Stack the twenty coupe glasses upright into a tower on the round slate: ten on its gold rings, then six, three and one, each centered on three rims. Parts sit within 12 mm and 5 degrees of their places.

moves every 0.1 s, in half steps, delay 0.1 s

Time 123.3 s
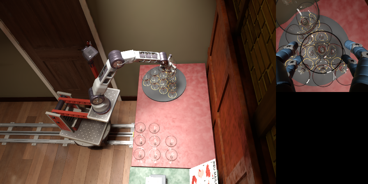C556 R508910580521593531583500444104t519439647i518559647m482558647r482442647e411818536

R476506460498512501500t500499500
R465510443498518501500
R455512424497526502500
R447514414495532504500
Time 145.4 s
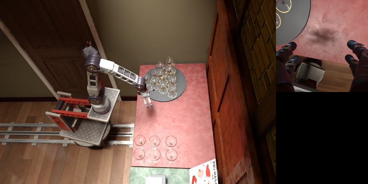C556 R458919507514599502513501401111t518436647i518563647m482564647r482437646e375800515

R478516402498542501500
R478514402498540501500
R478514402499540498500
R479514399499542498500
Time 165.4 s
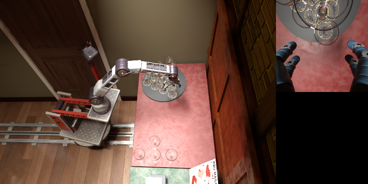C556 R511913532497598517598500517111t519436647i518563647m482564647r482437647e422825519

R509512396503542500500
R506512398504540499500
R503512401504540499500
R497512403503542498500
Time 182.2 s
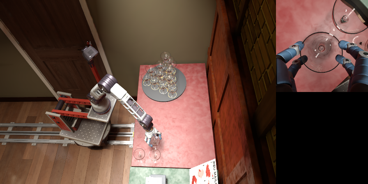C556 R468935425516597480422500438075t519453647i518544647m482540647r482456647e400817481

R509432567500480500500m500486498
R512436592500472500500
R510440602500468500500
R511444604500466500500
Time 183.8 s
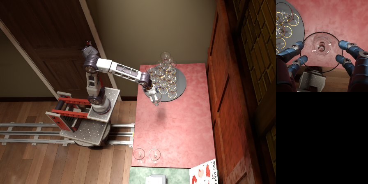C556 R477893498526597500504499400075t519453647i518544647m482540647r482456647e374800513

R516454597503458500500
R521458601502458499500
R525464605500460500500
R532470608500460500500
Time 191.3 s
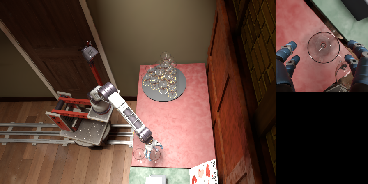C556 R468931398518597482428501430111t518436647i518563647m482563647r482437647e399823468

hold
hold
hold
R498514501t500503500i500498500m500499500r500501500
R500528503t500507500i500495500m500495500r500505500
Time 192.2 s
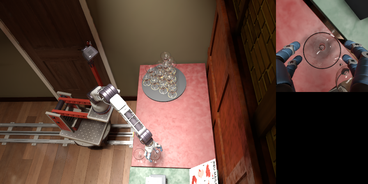C556 R468936397518597481428500430097t518444647i518557647m482557647r482443647e401826466

R498510501t500504500i500488500m500489500r500511500
Rt500505500i500495500m500496500r500504500
R500500500t500507500i500501500m500496500r500504500
Rt500498500i500497500
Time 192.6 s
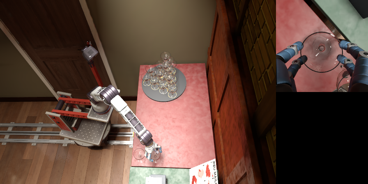C556 R467940397518597481428500430078t518451647i518545647m482544647r482455647e402827465

Rt500502500i500488499m500490499r500510499
Rt500506500i500479498m500483498r500516498
Rt500510500m500483498r500518498
R500494500t500510500m500485498
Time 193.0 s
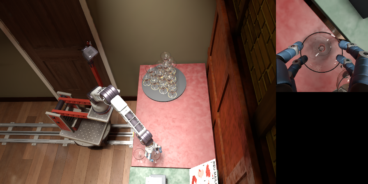C556 R468940397518597481428500430076t518451647i518543647m482541647r482457647e402827465

R500482500i500484498
R499462506
R498442514500498500500i500483498
R495434539500496500500
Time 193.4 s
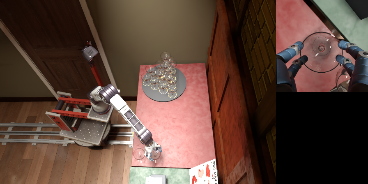C556 R467935398518597481428500430075t519452647i518543647m482541647r482457647e401825466

R492440573500494500500
R488446601500492500500
R487452610500490500500
R487456610501488502500
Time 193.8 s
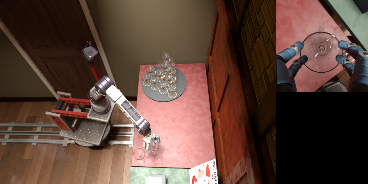C556 R466925410519596482431500428075t519452647i518543647m482541647r482457647e395816477

R487458612501488502500
R487458612503488500500
R487460612502488499500
R487460612500488500500
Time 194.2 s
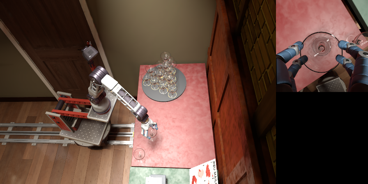C556 R463915436520597484438500422075t519452647i518543647m482541647r482457647e386807491

R486460614501486502500
R487460612501486502500
R487460612503486500500
R487460612502486499500
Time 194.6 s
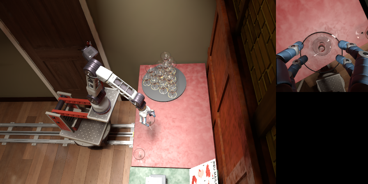C556 R461908459522596485445499416075t519452647i518543647m482541647r482457647e376801504

R487460612503486500500
R489460611501486502500
R487460612501484502500
R487460612500484500500
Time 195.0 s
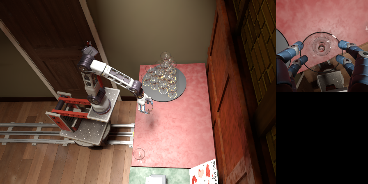C556 R458900481523597487454499411075t519452647i518543647m482541647r482457647e364798513

R488460614502486499500
R490460613503486500500
R490460613503486500500
R496460613501484502500
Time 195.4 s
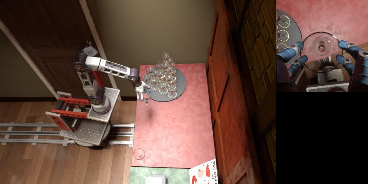C556 R455892504524597490463499407075t519452647i518543647m482541647r482457647e354797517

R501460614501484502500
R511464614503486500500
R521466613502486499500
R531470613502486499500
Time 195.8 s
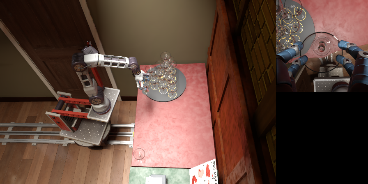C556 R456885524525597492472499404075t519452647i518543647m482541647r482457647e351797517

R540472611501486502500
R546474609501488502500
R550476608503488500500
R549476609502488499500
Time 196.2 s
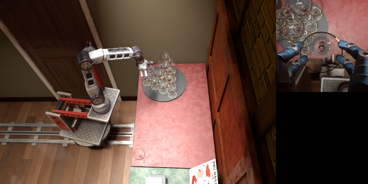C556 R464879549525597494481499402075t519452647i518543647m482541647r482457647e360798521

R549476607502488499500
R549478607502488499500
R548478605503490500500
R541492593501492502500
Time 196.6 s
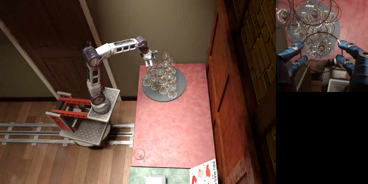C556 R474874571526597497489500401075t519452647i518543647m482541647r482457647e373800529

R531512568500494500500
R518526539
R507528515502498499500
R500520503
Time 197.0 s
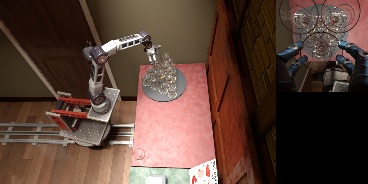C556 R479876583525597498493499400075t519452647i518543647m482541647r482457647e383804537

R499510498
hold
hold
hold
R503508498
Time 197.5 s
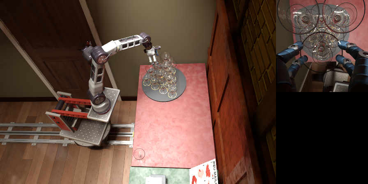C556 R479879583526597498493500400075t519452647i518543647m482541647r482457647e383804537

R505518496
R506520498
R502512499
R500506500
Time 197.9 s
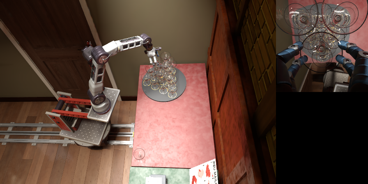C556 R480882583526597498493500400075t519452647i518543647m482541647r482457647e384805537

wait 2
R500502500t500507500i501487499m501489499r501513499
Rt500502500i500496500m500496500r500505500
Rt500499500i500501500m500501500r500499500
hold
Rt500499500m500501500r500499500
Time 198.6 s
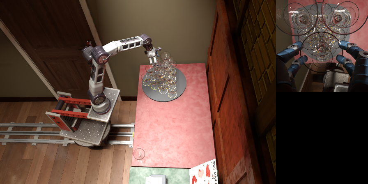C556 R480882583526597498493500400077t519451647i518544647m482542647r482456647e384805537

Rt500499500i500501500r500499500
Rt500497500i500503500m500503500r500497500
Rt500493500i500509500m500509500r500491500
Rt500491500i500512500m500514500r500489500
R500498500t500490500i500512500m500515500r500488500
R500488500t500490500i500511500m500513500r500488500
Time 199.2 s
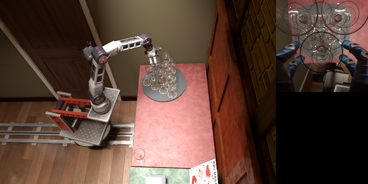C556 R480882583526597498493500400097t519442647i518554647m482553647r482446647e384805537

R499472498500502500500t500494500
R498452491t500498500
R494444477500504500500t500502500
R488458440500506500500
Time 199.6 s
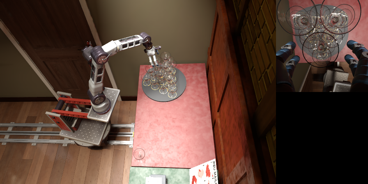C556 R480876582526597498492500400112t519435647i518563647m482563647r482437647e383804536

R479480407500508500500
R476496386500510500500
R473502386500510500500
R473508386498510501500
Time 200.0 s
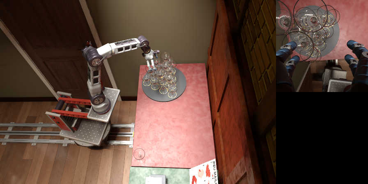C556 R476872563526597497486501401110t519437647i518563647m482563647r482436647e375801529

R473510386498510501500
R475512385498510501500
R473514386499510498500
R474520387499510498500
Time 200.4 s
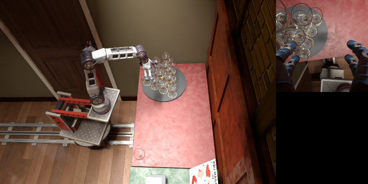C556 R470874540525597495480500402110t519437647i518563647m482563647r482436647e366798522

R474524390498512501500
R476530389498512501500
R475534392498512501500
R475540392498512501500
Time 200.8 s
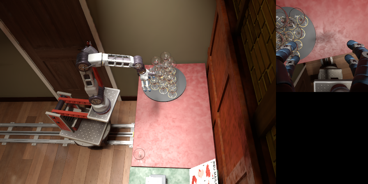C556 R466878521525597494473501404110t519437647i518563647m482563647r482436647e359798518

R475542395499512498500
R475542395499512498500
R475544395497512500500
R477544393498512501500
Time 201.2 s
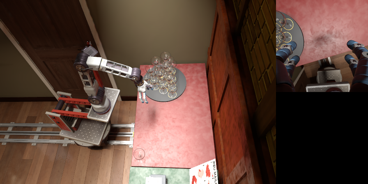C556 R460888496525597492465501406110t519437647i518563647m482563647r482436647e357797517

R475544395498512501500
R477544393498512501500
R475544395497512500500
R477544393499512498500
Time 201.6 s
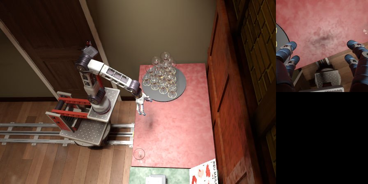C556 R455897475523597489457500410110t519437647i518563647m482563647r482436647e360798514

R475544395500512500500
R477544393498512501500
R475542395497512500500
R478544395497512500500
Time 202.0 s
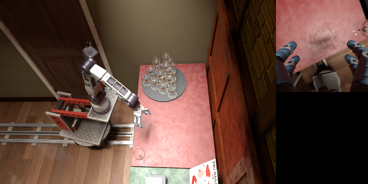C556 R450906453522597488450500413110t519437647i518563647m482563647r482436647e367799507

R475544395498510501500
R477544393498510501500
R475544395500510500500
R478544395499510498500
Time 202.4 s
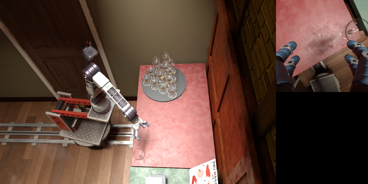C556 R445914432521597486444500417110t519437647i518563647m482563647r482436647e374802496

R475544395497510500500
R476544396498510501500
R477542401498508501500
R481538415498506501500
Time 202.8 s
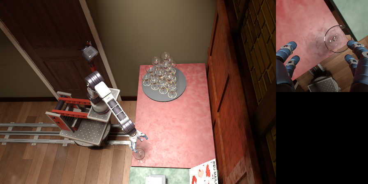C556 R441923411520597485438501421110t519437647i518563647m482563647r482436647e380807482

R485530436497504500500
R491526463
R495520484499502498500
R499514496500502500500
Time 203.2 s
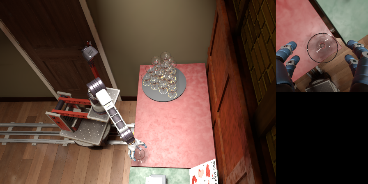C556 R438929399520597484437500423110t519437647i518563647m482563647r482436647e382813472

hold
hold
hold
R501514502t500502500i500499500m500499500r500501500
R500528503t500506500i500495500m500496500r500504500
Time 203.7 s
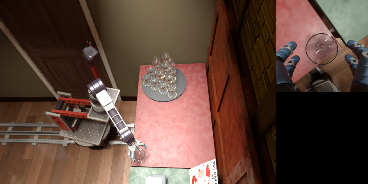C556 R438931399520597483436500423110t519437647i518563647m482563647r482436647e383813471

R500538503t500509500i500492500m500492500r500508500
R498536501t500510500i500489500m500490500r500510500
R500532500t500508500i500489500m500489500r500510500
R500522500t500505500i500489500m500489500r500510500
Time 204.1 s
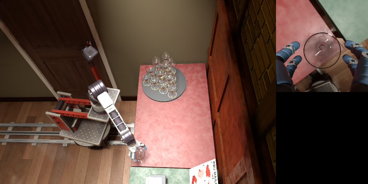C556 R438936399520597483436500423098t519444647i518557647m482558647r482442647e385815469

R500510500t500504500i500489500m500489500r500511500
Rt500505500i500495500m500491500r500511500
Rt500507500i500501500m500496500r500504500
Rt500497500i500499500m500499500
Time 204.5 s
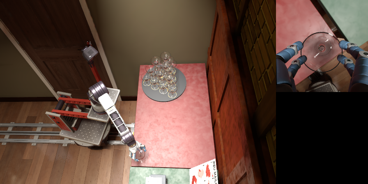C556 R438940399520597483436500423077t519451647i518545647m482544647r482455647e386817467

Rt499500500i500490499m500492499r500507499
Rt500505500i500483498m500484498r500514498
Rt500510500i500481498m500481498r500518498
R500494500t500510500m500484498r500519498
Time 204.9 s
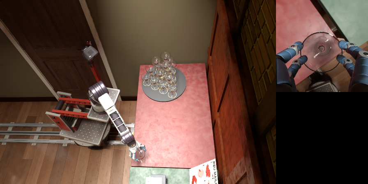C556 R438940399520597483436500423076t518451647i518543646m482542646r482456647e386817467

R500482500
R501462504
R503442510500498500500
R509428531500494500500
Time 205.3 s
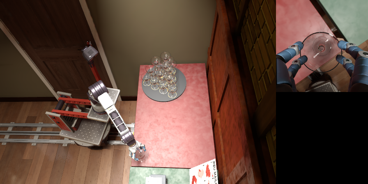C556 R438937400520597483436500423074t518452647i518542646m482541646r482456647e385815469

R519426559500488500500
R526428584500486500500
R528432593500484500500
R530436596500482500500
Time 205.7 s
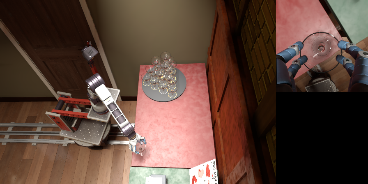C556 R441922410521597484441500419074t518452647i518542646m482541646r482456647e380808480

R530438596500482500500
R530440596503482500500
R529438597503480500500
R530440596503478500500
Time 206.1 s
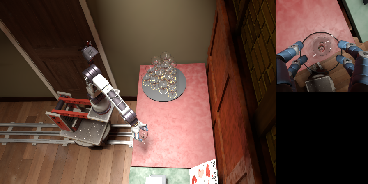C556 R447910430523596487451499413074t518452647i518542646m482541646r482456647e374802495

R530438596502478499500
R530440596502478499500
R529438597500478500500
R530438596500478500500
